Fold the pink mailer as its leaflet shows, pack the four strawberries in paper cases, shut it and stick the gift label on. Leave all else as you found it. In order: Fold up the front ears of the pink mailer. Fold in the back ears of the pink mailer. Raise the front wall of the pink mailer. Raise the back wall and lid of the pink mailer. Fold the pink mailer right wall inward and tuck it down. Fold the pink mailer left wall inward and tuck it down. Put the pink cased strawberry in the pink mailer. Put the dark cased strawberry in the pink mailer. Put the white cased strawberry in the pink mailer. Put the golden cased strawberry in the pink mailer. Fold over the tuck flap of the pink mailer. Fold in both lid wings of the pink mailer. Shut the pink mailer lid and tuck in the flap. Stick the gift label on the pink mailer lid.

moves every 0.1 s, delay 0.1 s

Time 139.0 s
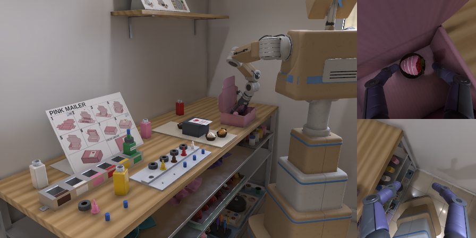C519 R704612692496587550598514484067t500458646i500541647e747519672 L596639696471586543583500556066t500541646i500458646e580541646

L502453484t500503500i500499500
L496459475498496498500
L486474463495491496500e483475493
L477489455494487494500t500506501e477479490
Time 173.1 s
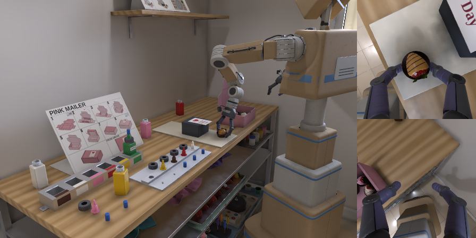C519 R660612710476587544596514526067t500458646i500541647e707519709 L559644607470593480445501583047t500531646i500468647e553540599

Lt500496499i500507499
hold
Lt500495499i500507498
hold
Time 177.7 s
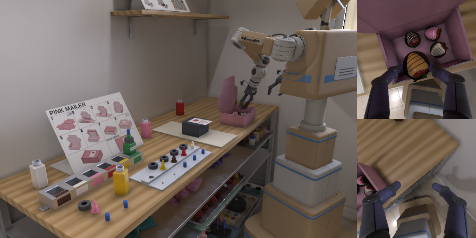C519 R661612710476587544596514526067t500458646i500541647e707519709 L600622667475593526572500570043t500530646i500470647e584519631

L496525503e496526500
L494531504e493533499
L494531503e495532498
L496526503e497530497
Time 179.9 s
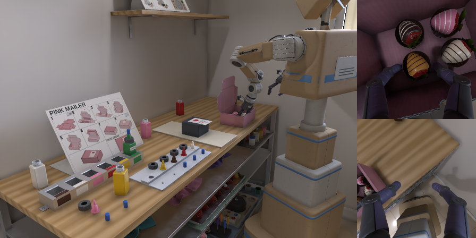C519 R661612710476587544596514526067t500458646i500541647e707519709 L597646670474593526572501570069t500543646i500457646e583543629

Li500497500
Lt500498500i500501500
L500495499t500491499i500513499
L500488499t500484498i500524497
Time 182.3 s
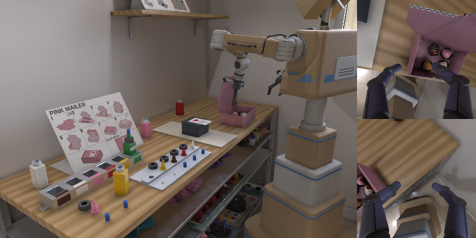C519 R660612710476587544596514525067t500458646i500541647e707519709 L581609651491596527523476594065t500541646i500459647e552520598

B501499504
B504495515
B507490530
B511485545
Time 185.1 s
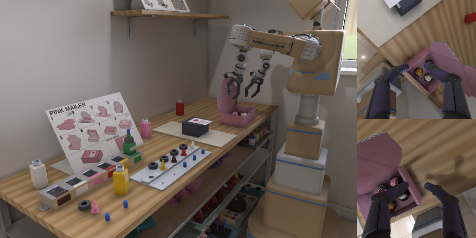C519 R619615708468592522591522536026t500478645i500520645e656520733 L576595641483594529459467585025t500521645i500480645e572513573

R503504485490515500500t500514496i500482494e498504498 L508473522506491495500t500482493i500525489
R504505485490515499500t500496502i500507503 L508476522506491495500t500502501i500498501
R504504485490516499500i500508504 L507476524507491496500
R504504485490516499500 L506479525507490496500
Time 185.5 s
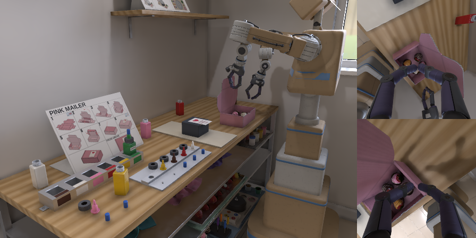C519 R620618702474595516596525511018t500482645i500516645e655522732 L579585651485592535446462575015t500518645i500486645e573509577

R504505486490515500500 L505482525506491496500
R503504486490515500500 L504484527505492495500
R503504486490516499500 L504485531505492495500
R504505485490516499500 L503488533505493496500
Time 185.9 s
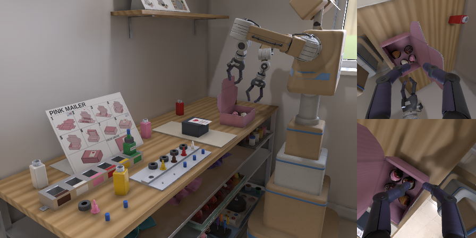C519 R621620696477597507596524486025t500479646i500521647e655526733 L580578662487590540434461565026t500522646i500479646e575507584

R504505485490516499500 L502490534505493496500
R504504486490515499500 L501492533505493496500
R503504485490515500500 L501494534505493496500
R504505485490515500500 L500495533504493496500e509500524
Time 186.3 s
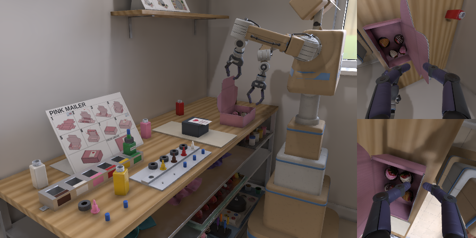C519 R622623690479598498590519462025t500479646i500521647e656531734 L580576677488589545426462555026t500522646i500479646e578508594

R504504486491515499500 L500495532504494496500
R503502491494510499500 L501495520503496498500
hold
hold
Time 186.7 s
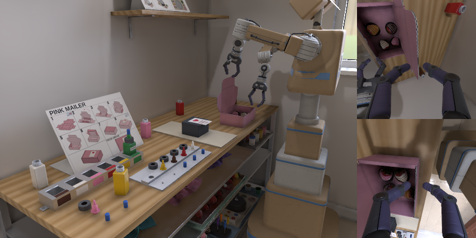C519 R623624686480598493584514447025t500479646i500521647e657534735 L580574686488588547421463549026t500522646i500479646e580508600

hold
hold
R499509500 L497507503
R498519501500499501500 L494515505
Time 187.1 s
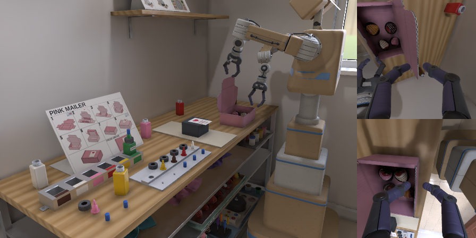C519 R623626686480598493584514447025t500479646i500521647e657535735 L579575686488587547421463549026t500522646i500479646e580508600

R497524501 L495517505501500500500
R497522501 L499515503
R499513500 L501508500
hold
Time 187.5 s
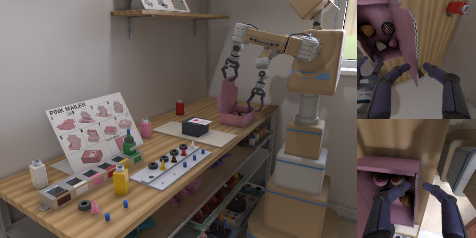C519 R621634687479598492584514448025t500479646i500521647e657541734 L578582688489587548421463549026t500522646i500479646e580513601

R501499499
hold
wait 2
R500498499
R500498498
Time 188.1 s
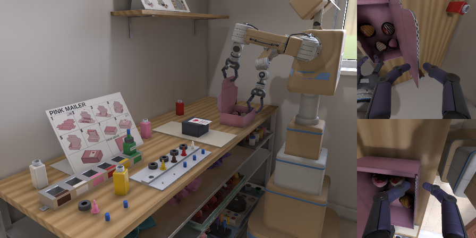C519 R621635686479597492584514448025t500479646i500521647e657541734 L578582688488587548421462549026t500522646i500479646e579513601

hold
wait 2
Rt500504501i500494500 Lt500495500i500505500
hold
Rt500505500i500494500 Lt500495500i500505500
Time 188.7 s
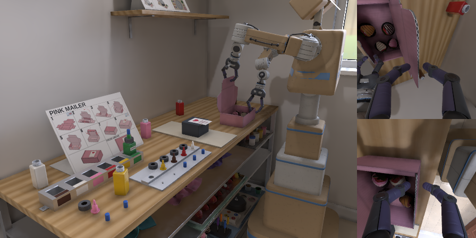C519 R621634686479597492584514448021t500481646i500519647e657541734 L578582688488587548421462549021t500519646i500481647e579513601

Rt500506500i500494500 Lt500495500i500505500
Rt500506500i500494500 Lt500495500i500505500
Rt500506500i500494500 Lt500495500i500505500
Rt500506500i500494500 Lt500495500i500505500
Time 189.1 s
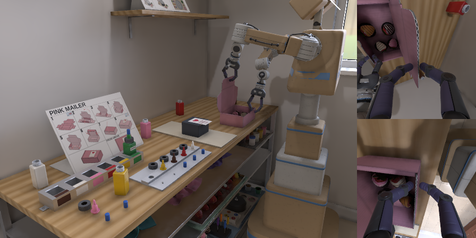C519 R621634686479597492584514448007t500488646i500512647e657541734 L578582688488587548421462549009t500513646i500487647e579513601

Rt500506500i500494500 Lt500495500i500505500
Rt500501499i500497498 Lt500495500i500505500
Rt500508496i500486493 Lt500499499i500502499
Rt500515491i500476486 Lt500492496i500513494
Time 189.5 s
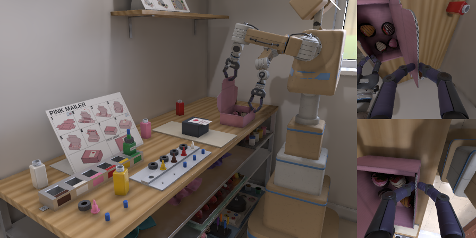C519 R621634686479597492584514448000t500492646i500508647e657541734 L578582688488587548421462549002t500509647i500491647e579513601

Rt500520488i500470481 Lt500484491i500523487
Ri500471482 Lt500479488i500530482
Li500528483
Rt500519489 Li500529483
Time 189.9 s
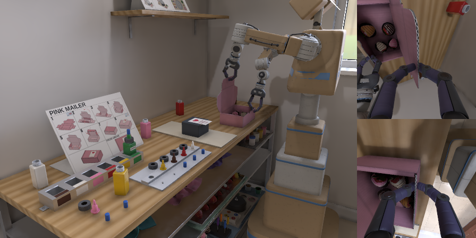C519 R621635686479597492584514448000t500493645i500507646e657541734 L578582688489587548421463549000t500507645i500492646e579513601

hold
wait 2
L506502496504500507500
L510505494508500513500
L509508493510499516500
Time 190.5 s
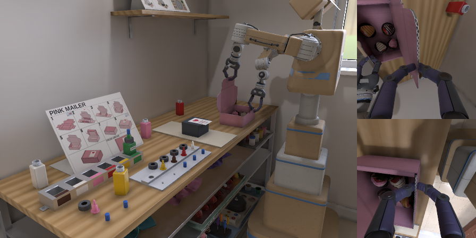C519 R621635686479597492584514448000t500493645i500507646e657541734 L579582688484584551424456548000t500507645i500493646e578513599

L505512495510499516500
L505516495509500516500
L508521493509500516500i500525486
L509525492508500514500i500522487
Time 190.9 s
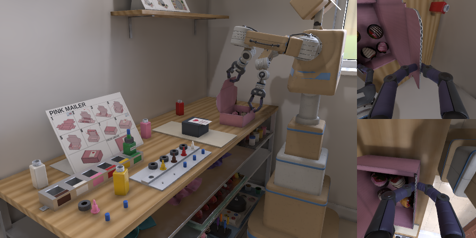C519 R621634686479597492584514448000t500493645i500507646e657541734 L581585686466570562436434539000t500510646i500497644e577518600

L508527493507500512500t500477488i500519489
L502527497506500511500e501523506
L497525500505500510500i500522487e500519504
L496516501i500525485
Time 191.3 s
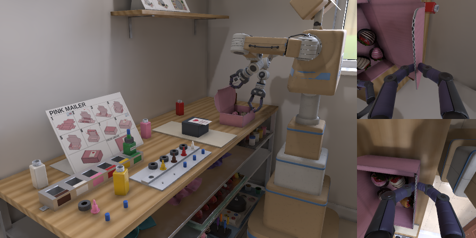C519 R621634686479597492584514448000t500493645i500507646e657541734 L583594685455556569449420531000t500508645i500494645e578527602

hold
L500503498500500500500
Li500527483
hold
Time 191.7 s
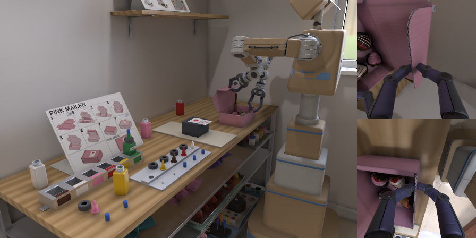C519 R621634686479597492584514448000t500493645i500507646e657541734 L582597686453553570452417529000t500508645i500493646e578528602

Rt500515492i500478488 Lt500485492i500521488
Rt500505498i500492497 Lt500495498i500508497
Rt500499500i500501500 Lt500501500i500499500
Rt500497500i500503500 Lt500503500i500497500
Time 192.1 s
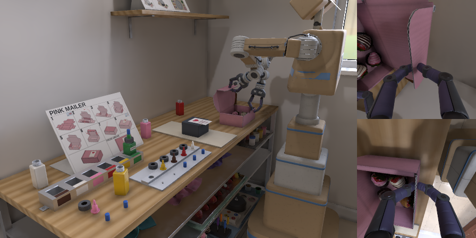C519 R621634686479597492584514448000t500492646i500508646e657541734 L582597686453553570452418530001t500509645i500492647e578528602

Rt500495500i500505500 Lt500504500i500495500
Rt500485500i500515500 Lt500515500i500484499
Rt500483500 Lt500516500i500487500
Rt500490500i500510500 Lt500514500
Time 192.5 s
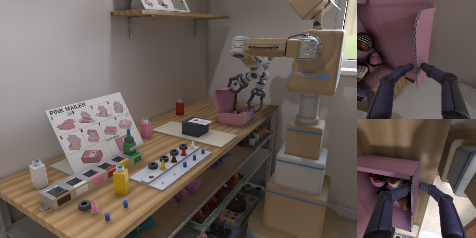C519 R621634686479597492584514448024t500478646i500519646e657541734 L582597686453553570451418530027t500524646i500480646e578529602

Rt500498500 Lt500507500
Lt500499500
Lt500495500
Lt500494500
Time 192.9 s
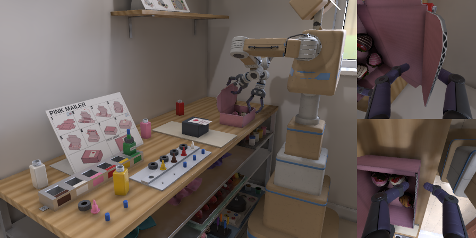C519 R621634686479597492584514448030t500476646i500523646e657541734 L582598686453554570451418530033t500527646i500477646e578529602

hold
hold
R501497499 L503497497
R502487499 L509489488t500499500
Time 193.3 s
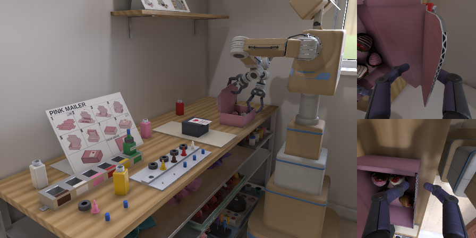C519 R621634686479597492584514448030t500476646i500523646e657541734 L582597685453554570451418530030t500524646i500477646e578529602

R503476499e498480502 L515481478499499499500
R504469502e500476504 L514477472497499496500
R504467508500502500500 L510478469495498493500e500479497
R504464521499504500500 L504480465492496490500e500460493
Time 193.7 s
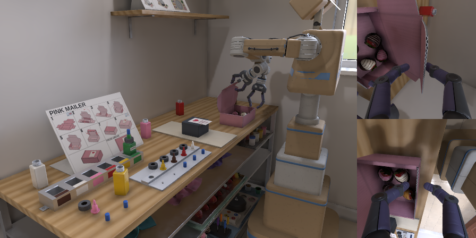C519 R622623688478597493584515447030t500476646i500523646e658532736 L587590675456559568447422532030t500524646i500477646e577525600

R503463533498506501500 L500483464490495487500e498454480
R503462538498506501500 L499483463489495486500e495460467
R502461539498507501500 L499483462488495485500
R497463538498507501500 L499484461488495484500
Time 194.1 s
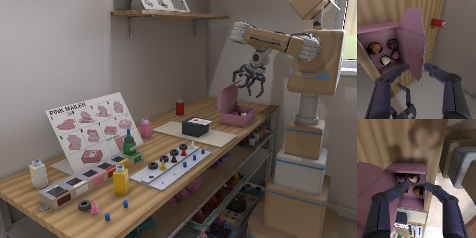C519 R623607702476597492578514439030t500476646i500523646e670522748 L586584660464575556431439538030t500524646i500477646e576509589

R490467539498508501500 L499484461489495484500
R477474536496510499500 L498484462489496484500
R465483533495513496500 L497486465488496484500
R456489529495514495500 L491492473489495484500
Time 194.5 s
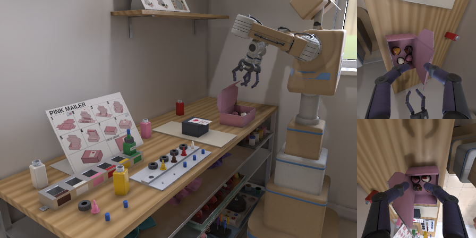C519 R614597718477597490569509428030t500476646i500523646e675517751 L586578644480589541417462541030t500524646i500477646e575504571

R456493524496512496500 L483499483491493486500
R472496514498508499500 L473511498493491488500
R490498505 L465521512495490489500
L463525520496489491500e496516525
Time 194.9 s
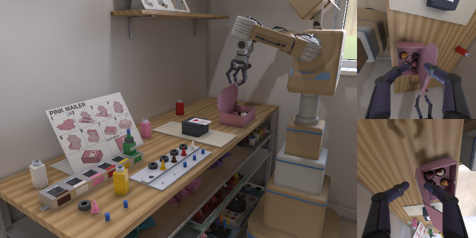C519 R601595724479597488560503420030t500476646i500523646e668517745 L575583642493595530408482534030t500524646i500477646e573508569

R502499500501500500500 L461527523496489492500e498515532
L460527524497489493500
L461526522497490494500
L475516514499493497500
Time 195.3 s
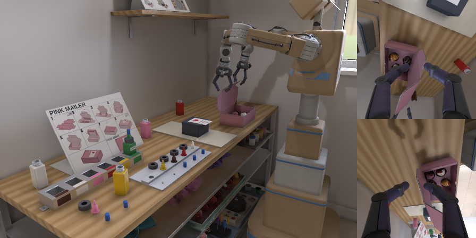C519 R601595725479597489560504420030t500476646i500523646e668517745 L559594651501597524402496520030t500524646i500477646e573514583

hold
hold
L502498499500500501500
hold
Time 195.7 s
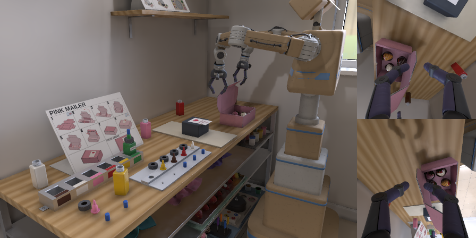C519 R602595724479597489560504420030t500476646i500523646e668517745 L557596653500597524402496518030t500524646i500477646e573516585

hold
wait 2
R502499499 L502499499
hold
hold
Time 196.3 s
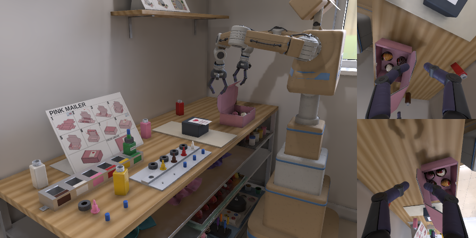C519 R601596725479597489560504420030t500476646i500523646e668517745 L557596653500597524402496518030t500524646i500477646e573516585

hold
R500507496500500501500 L504507504501500501500
R498516493501501502500 L506515508501501502500
R497520491502501503500 L507519510501501502500
R497518492 L506518509502500502500
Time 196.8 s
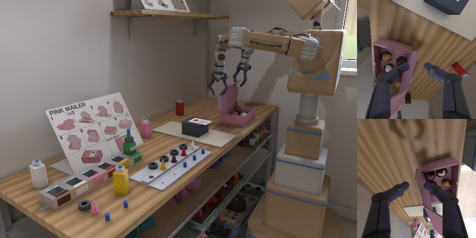C519 R601600723477597490559506420030t500476646i500523646e667520745 L558600655499597525402494518030t500524646i500477646e573519588

R499511494501500502500 L504511505
R500503497 L502503501
hold
hold
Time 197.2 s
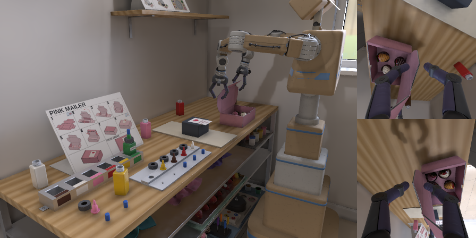C519 R600604721475596491559508420030t500476646i500523646e666522745 L559604658498596526402493518030t500524646i500477646e573521588

Rt500504500i500496500 Lt500496500i500505500
hold
Rt500504500i500496500 Lt500496500
Rt500504500i500496500 Lt500496500i500505500
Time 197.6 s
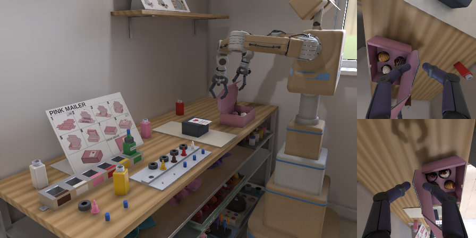C519 R600604721475596491559508420023t500480646i500520646e666522745 L559604658498596526402493518022t500520646i500481646e573521588

Rt500504500i500496500 Lt500496500i500505500
Rt500504500i500496500 Lt500496500i500505500
Rt500504500i500496500 Lt500496500i500505500
Rt500504500i500496500 Lt500496500i500505500
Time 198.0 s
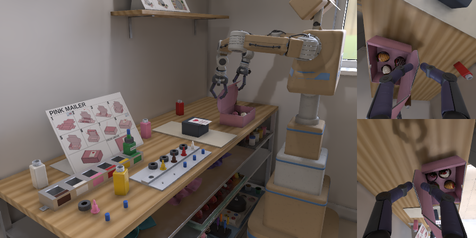C519 R600604721475596491559508420013t500485646i500515646e666522745 L559604658498596526402493518011t500515646i500487647e573521588

Rt500504500i500496500 Lt500496500i500505500
Rt500504500i500496500 Lt500496500i500505500
Rt500504500i500496500 Lt500496500i500505500
Rt500504500i500496500 Lt500496500i500503500
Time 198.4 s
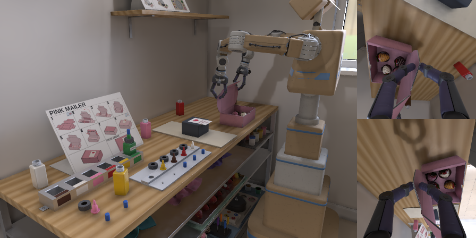C519 R600604721475596491559508420004t500490646i500511646e666522745 L559604658498596526402493518002t500510646i500491647e573521588

Rt500504500i500495500 Lt500498499i500506498
Rt500499500i500498500 Lt500491495i500516491
Rt500506497i500490496 Lt500484491i500526485
Rt500514493i500481490 Lt500482490i500527483
Rt500520489i500474484 Lt500483491i500526485
